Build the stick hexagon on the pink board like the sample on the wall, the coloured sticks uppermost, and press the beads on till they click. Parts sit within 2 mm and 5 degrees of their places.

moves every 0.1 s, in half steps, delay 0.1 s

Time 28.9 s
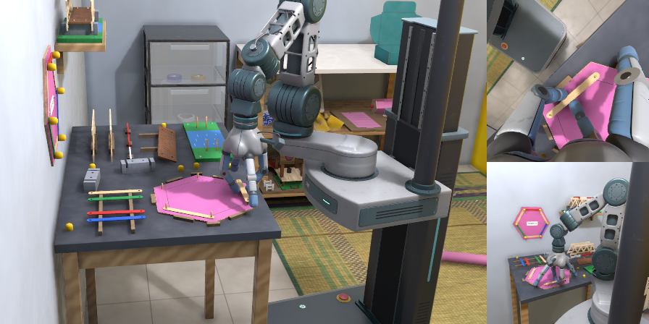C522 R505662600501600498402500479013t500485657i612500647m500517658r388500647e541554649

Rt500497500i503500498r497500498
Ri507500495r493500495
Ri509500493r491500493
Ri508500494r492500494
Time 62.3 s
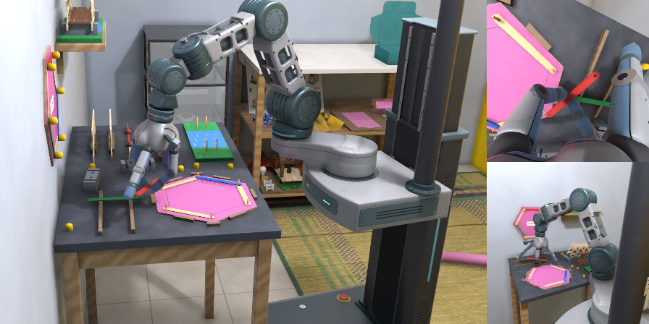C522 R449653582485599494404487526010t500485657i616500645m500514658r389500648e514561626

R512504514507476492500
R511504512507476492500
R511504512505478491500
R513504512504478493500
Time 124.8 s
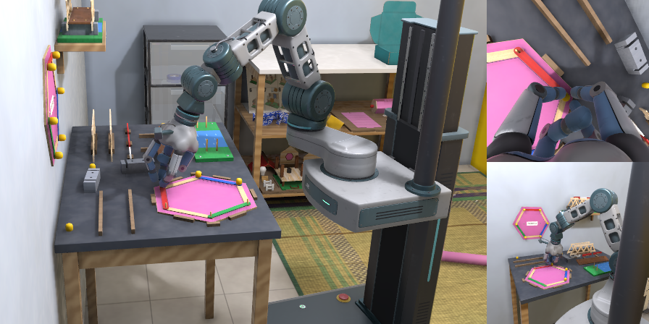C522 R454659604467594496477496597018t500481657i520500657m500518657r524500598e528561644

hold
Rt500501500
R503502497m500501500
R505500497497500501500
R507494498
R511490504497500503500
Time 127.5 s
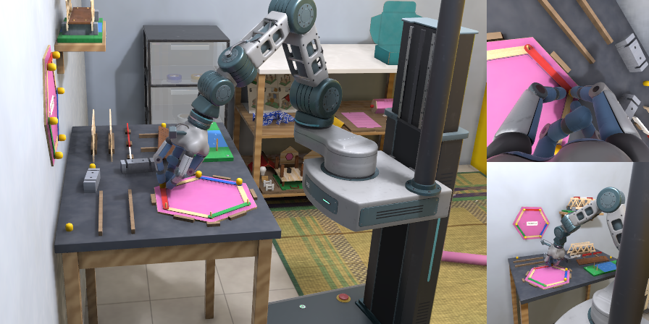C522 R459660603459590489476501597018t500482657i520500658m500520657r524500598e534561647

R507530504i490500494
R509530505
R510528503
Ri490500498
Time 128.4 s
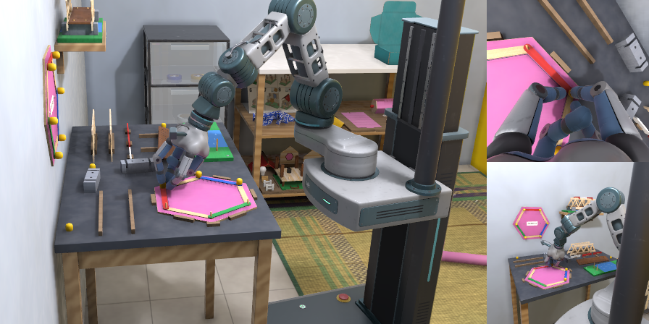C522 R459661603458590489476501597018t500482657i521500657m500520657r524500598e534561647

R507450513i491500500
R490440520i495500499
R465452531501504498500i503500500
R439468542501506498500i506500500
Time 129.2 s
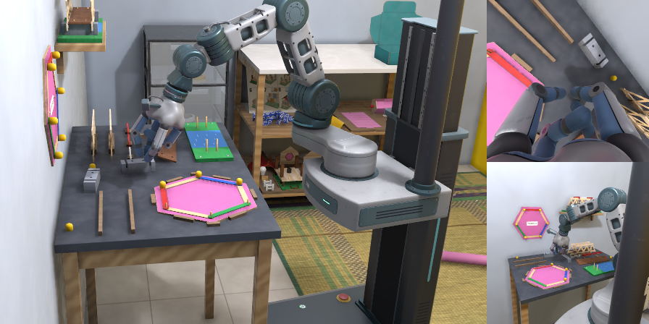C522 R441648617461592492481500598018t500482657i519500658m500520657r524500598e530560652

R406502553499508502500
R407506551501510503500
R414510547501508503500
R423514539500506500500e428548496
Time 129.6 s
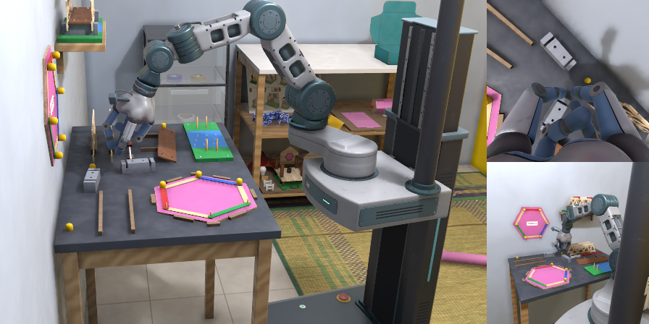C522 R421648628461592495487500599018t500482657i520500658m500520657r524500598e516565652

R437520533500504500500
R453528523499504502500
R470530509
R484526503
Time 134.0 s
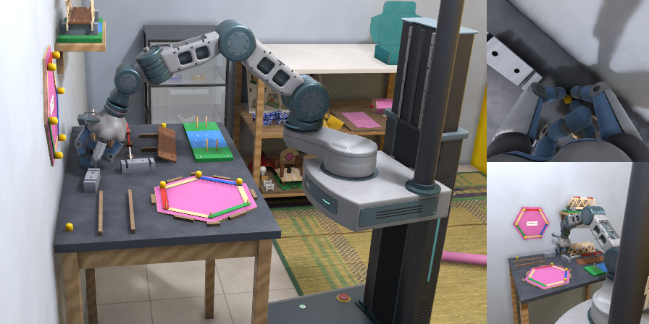C522 R404663633461592501492496600017t500482657i520500658m500518657r524500598e498579647

hold
Rm500498500
Rm500498500
hold
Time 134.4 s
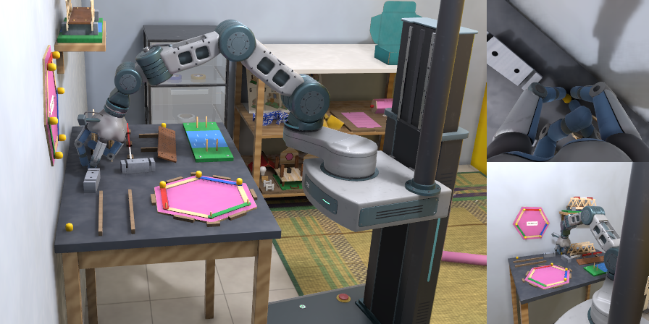C522 R404663633461592501492496600015t500482657i520500658m500516657r524500598e498579647

Rm500498500
hold
Rm500498500
Rt500500501m500498500
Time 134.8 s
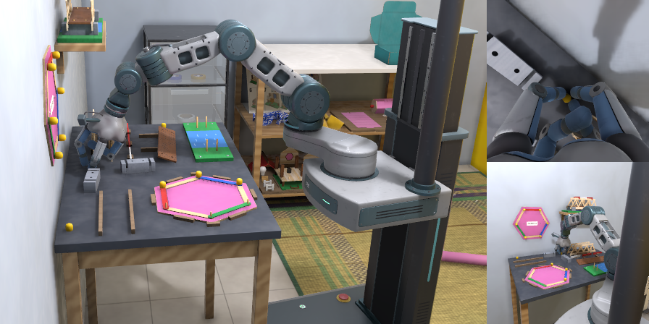C522 R404663633461592501492496600014t500482657i520500658m500515658r524500598e498579647

Rt500501501
Rt500502500m500497499
Rt500502500
Rt500502499
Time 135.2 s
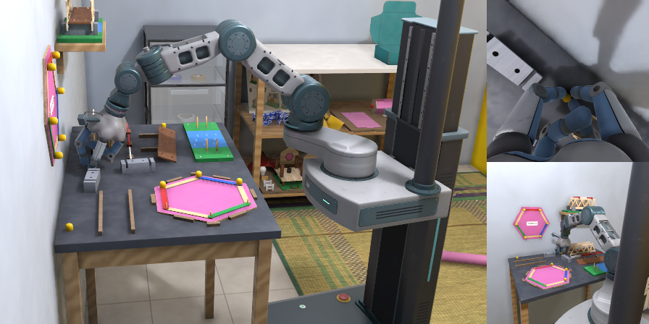C522 R404663633461592501492496600013t500482658i520500658m500514658r524500598e498579648

hold
hold
R508486500t500500499
R513470500
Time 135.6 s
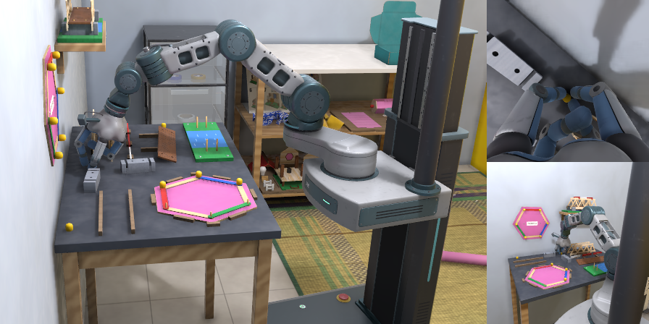C522 R404663633461592501492496600012t500483658i520500658m500514658r524500598e498579648

R525452493500498500500t500499499
R541444483500494500500
R560444468499492502500
R576456452499490502500t500501501
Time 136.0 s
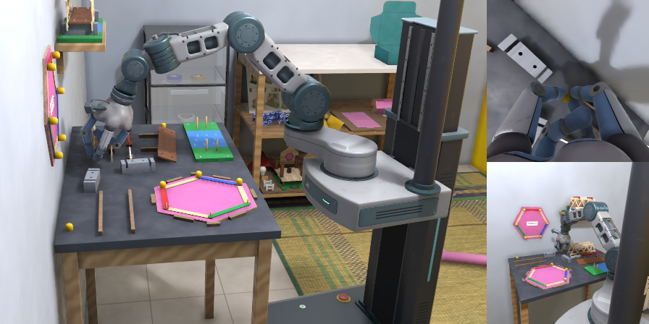C522 R410653630461592499490496599013t500481657i520500658m500513658r524500598e503574648

R584472440500486500500
R585486434501486498500
R586496432501484498500
R585500430501484496500
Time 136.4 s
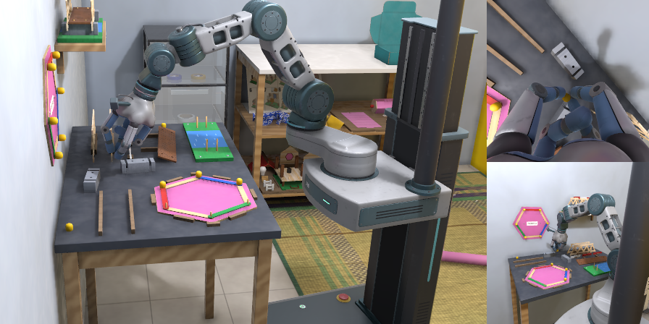C522 R427647617460592496480496598013t500481658i520500658m500513658r524500598e516565647

R587502431501484496500
R585502430499484496500
R586500432499482497500e525494487
R584500432499482497500e524498489
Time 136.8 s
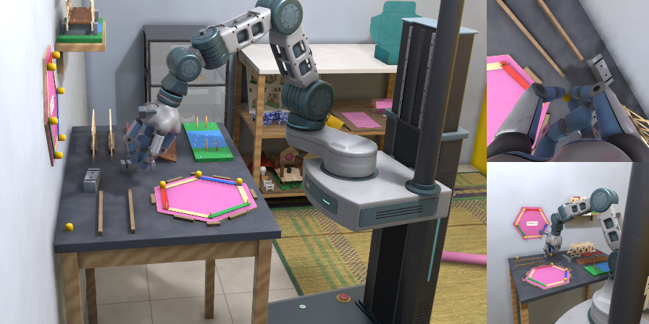C522 R444647603462592491469496595013t500481658i520500658m500513658r524500598e525561645

R587502431500482500500
R587502431500484500500
R587502431500484500500
R584502432500484500500
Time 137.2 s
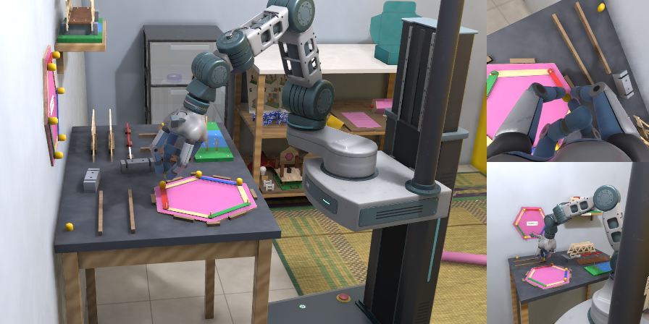C522 R461647588464592487457496590013t500481658i520500658m500513658r524500598e533559644

R582506433500486500500
R581510435498488499500
R572516443498490499500
R561520452500490500500
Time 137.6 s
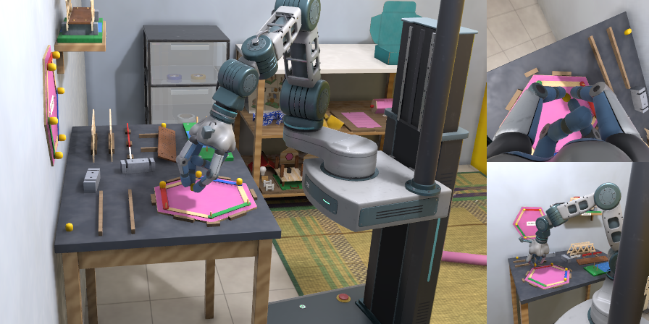C522 R478649574465592483449496586013t500481658i520500658m500513658r524500598e537558641

R545528464
R532532477500496500500
R521528488
R513520493
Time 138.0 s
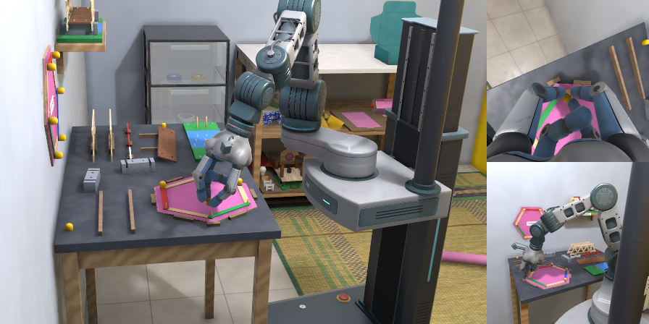C522 R486654567465592482445496584013t500481658i520500658m500513658r524500598e538558635

R505512497
hold
hold
hold
hold
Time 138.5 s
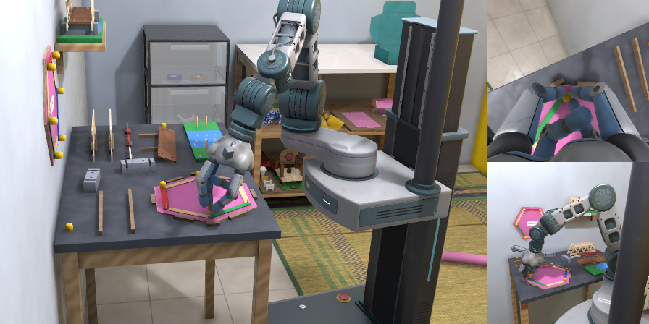C522 R487656566465592481445496584013t500481658i520500658m500513658r524500598e538559634

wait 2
R501502503
hold
R501504503
hold
R501506503
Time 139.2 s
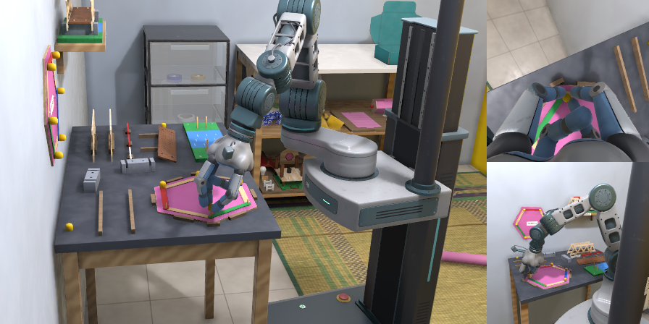C522 R487657566465592481445496584013t500481658i520500658m500513658r524500598e537559634

R502508501
R502508501
R502508501
R502508501
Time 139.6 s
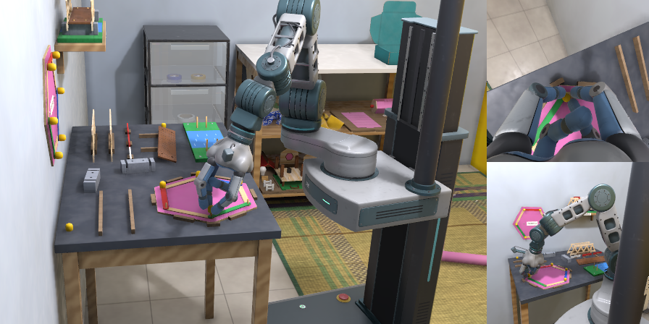C522 R486658566465592481445496584013t500481658i520500658m500513658r524500598e537559633

R502508501
hold
hold
hold
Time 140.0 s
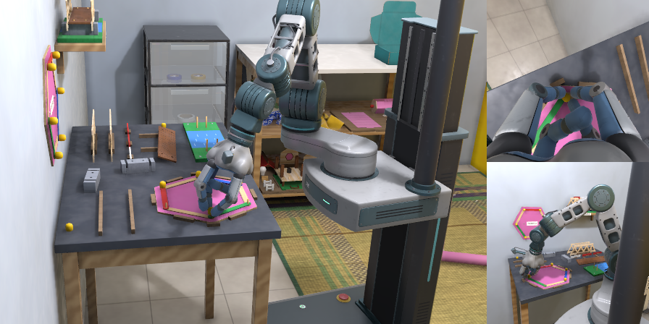C522 R486659566465592481445496584013t500481658i520500658m500513658r524500598e537559633

hold
hold
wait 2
Rt500502499m500502500
Rt500502498
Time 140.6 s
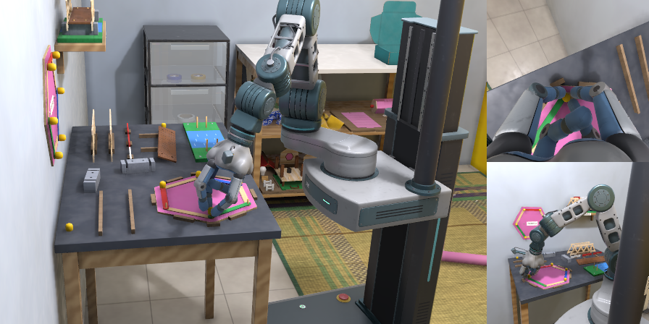C522 R486659566465592481445496584013t500481658i520500658m500513658r524500598e537559633

hold
Rm500502500
Rm500502500
Rt500500501
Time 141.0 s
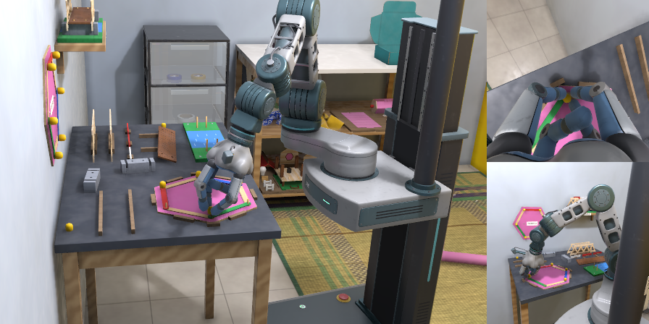C522 R486659566465592481445496584014t500483656i520500658m500516658r524500598e537559633

Rt500499501m500502500
Rm500502500
hold
Rm500502500
Rm500502500
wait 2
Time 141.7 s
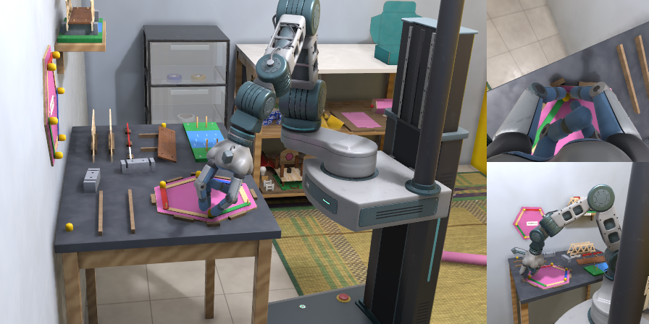C522 R486659566465592481445496584019t500482657i520500658m500520658r524500598e537559633

R504502501
R504502499
R506498500
R508494502
R513494506498498499500
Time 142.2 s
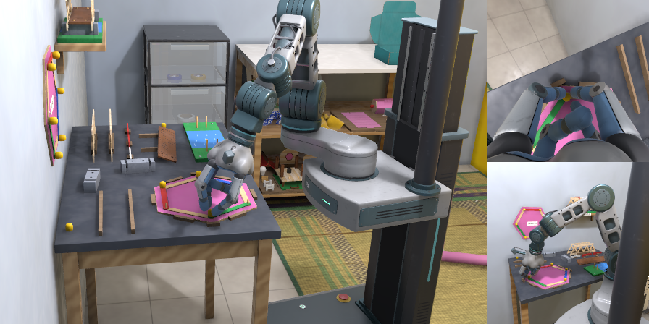C522 R487659566465592481445496584019t500482657i520500658m500520658r524500598e537559633

R516494509496498499500
R517498512496500499500
R515502511496500499500e506504508
R511504505
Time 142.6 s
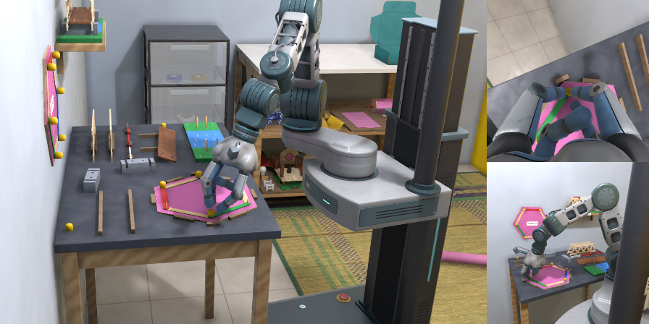C522 R490658568466592479445498583019t500482657i520500658m500520658r524500598e539558636

R507504504498500499500
R503508503
R503508503
R504510501
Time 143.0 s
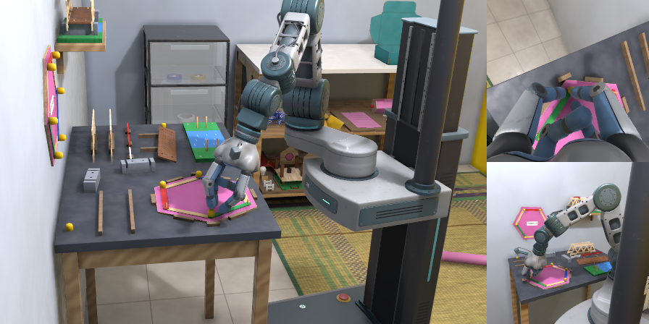C522 R491659569467592478445500583019t500482657i520500658m500520658r524500598e540559637

R502514501
R502516501
R502522501
R504526501
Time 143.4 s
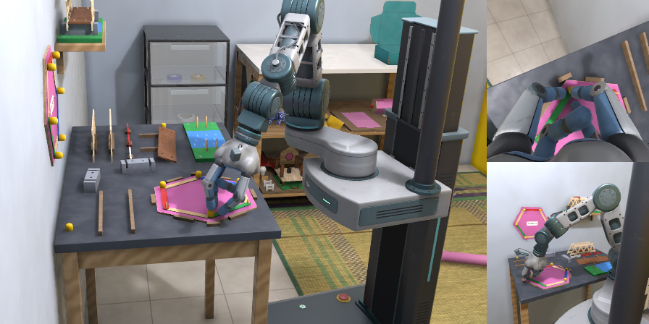C522 R491660568466591477445500583019t500482657i520500657m500520658r524500598e540559637

R503528503i499500501
R503532503i498500502
R503534503i495500501
Ri492500500
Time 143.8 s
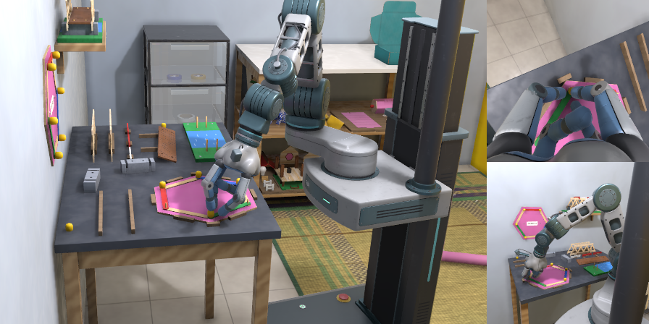C522 R491660568464590476445500583019t500482657i520500656m500520658r524500598e540559636

hold
R505534504i492500500
Ri492500500
hold
R506516506i493500500
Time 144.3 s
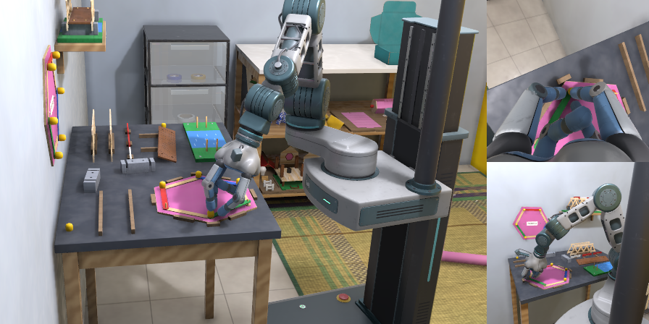C522 R490660568463590475445501584019t500482657i519500657m500520658r524500598e540559636

R510484509i494500501
R502458507506498494500
R487442502501498496500i498500499
R463450499500496500500i504500499
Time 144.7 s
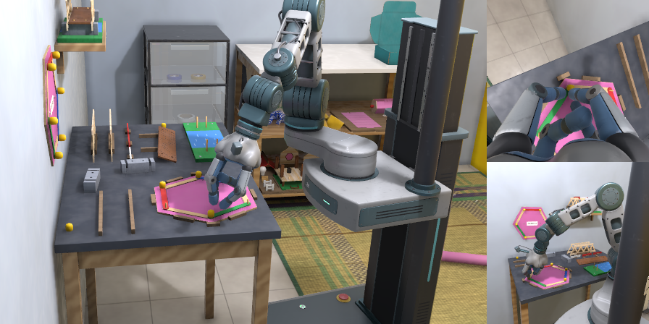C522 R491654569466591477444500583019t500482657i514500658m500520658r524500598e541558639

R432466489497494501500i506500499
R413480483497494503500i505500500
R401492482496492505500
R397498481494492506500
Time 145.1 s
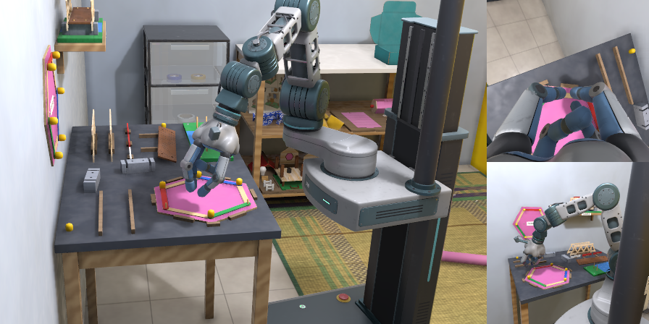C522 R476648567466591475441500581019t500482657i519500657m500520658r524500598e537558639

R395500480494492506500
R396502478494490506500e433536467
R396502478493490508500
R397502482493490508500
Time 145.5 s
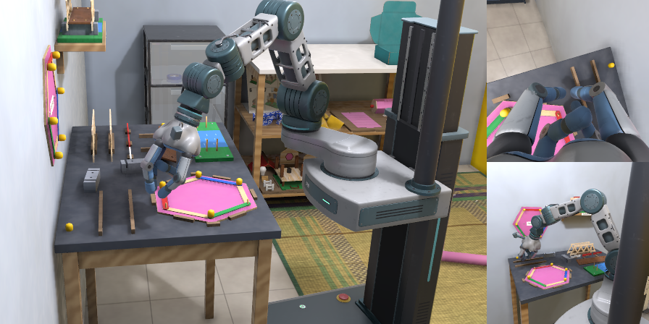C522 R454648562465588469435501576019t500482657i520500657m500520658r524500598e526562633

R398502479493490508500
R398504477494492506500
R400506477494492506500
R408512478494494506500
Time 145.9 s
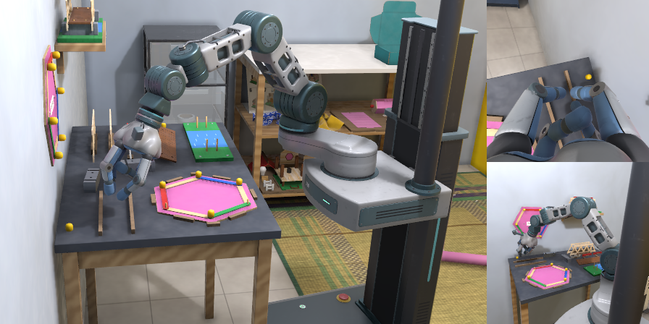C522 R432648558463586464431501572019t500482657i520500657m500520658r524500598e512569628

R421518479496494507500
R437524480496496505500e442556471
R455530482497498503500
R475532486
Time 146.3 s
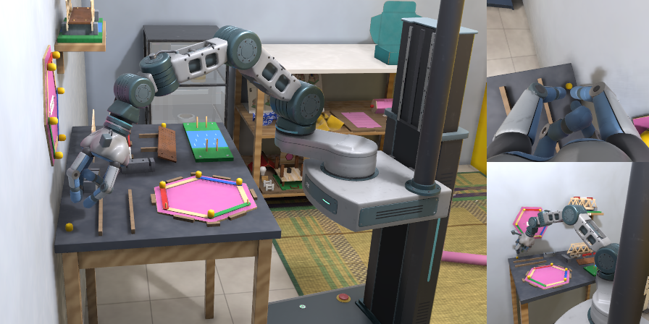C522 R415652554462584460428500569019t500482657i520500657m500520658r524500598e499578622

R489526488
R498516493
R500508500499500502500
R502502501
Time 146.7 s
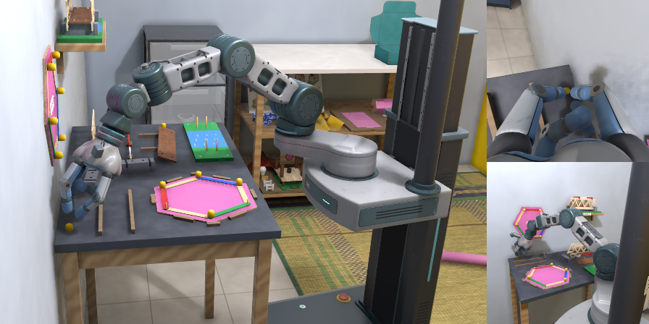C522 R412656552462583460428500569019t500482657i520500657m500520658r524500598e496583620

hold
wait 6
R503500503
hold
hold
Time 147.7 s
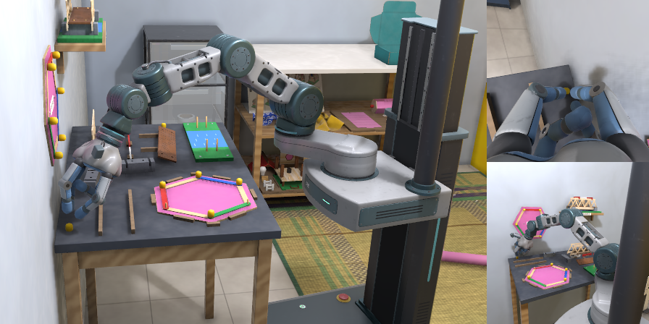C522 R412656552461583460428500569019t500482657i520500657m500520658r524500598e496583620

hold
R503504499
R501508496501502503500
R498514493
R497520489501502503500
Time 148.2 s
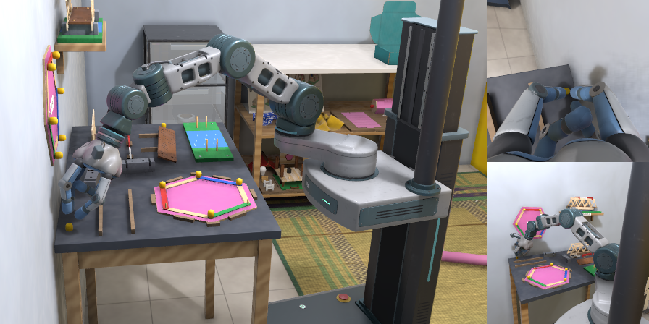C522 R412657551461583460428499570019t500482657i520500657m500520658r524500598e496583619

R495522490501502503500
R497522491501502503500
R498518493
R497516495
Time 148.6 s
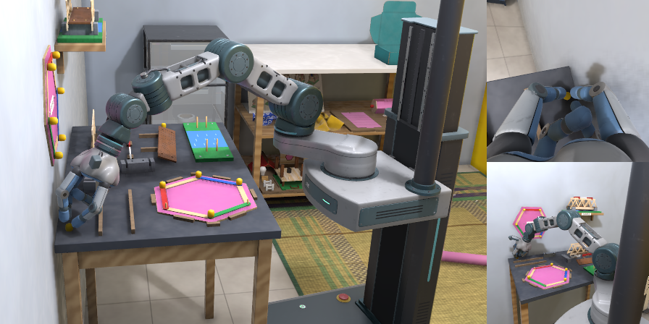C522 R411661549459583462429498570019t500482657i520500657m500520658r524500598e495585616

R499510497
hold
R502502501
hold
hold
